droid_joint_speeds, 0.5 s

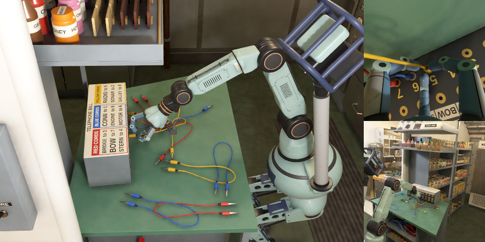R joints -10 7 97 2 17 -36, 641 111 38, 69 16 -71, 49 62 61, 20, tips 0 -18 133, 15 8 132, -16 9 133. Torso joints 47. Base. Camera 520 1277 1112, -4 -76 -65, -100 3 2

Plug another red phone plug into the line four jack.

[-0.08, 0.02, -0.53, -0.28, 1.02, 0.43, 0.87, 0.000, 0.002, -0.001, -0.001, 0.003, 0.000, 0.003, -0.006, 0.000, 0.000, 0.000, 0.000, 0.000]
